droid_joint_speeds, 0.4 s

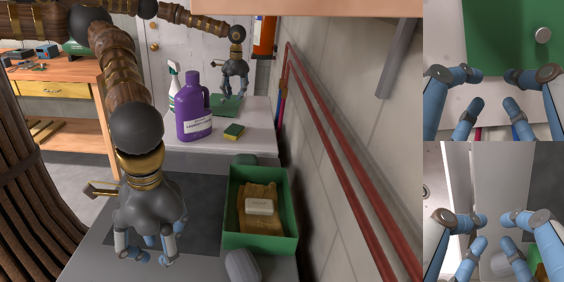R joints -52 84 104 105 99 78 73, 657 -212 132, 0 0 -100, 60 80 0, 34, tips 0 -26 179, 27 0 179, 0 27 179, -27 0 179. L joints 72 84 -104 68 90 -74 -48, 653 721 106, 0 -1 -100, -72 69 0, 48, tips 0 34 179, 34 0 179, 0 -34 179, -34 0 179. Torso joints 435. Base. Camera 856 -529 610, -21 82 -52, 97 25 0

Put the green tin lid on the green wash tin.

[0.01, -0.01, 0.01, -0.01, 0.01, -0.01, 0.00, 0.82, 0.000, 0.000, 0.000, 0.000, 0.000, 0.000, 0.000, 0.000, 0.000, 0.000, 0.000, 0.000, 0.25, -0.07, -0.06, -0.06, -0.01, 0.08, -0.32, 0.75, 0.000, 0.000, 0.000, 0.000, 0.000, 0.000, 0.000, 0.000, 0.000, 0.000, 0.000, 0.000, 0.008, 0.000, 0.000, 0.000]
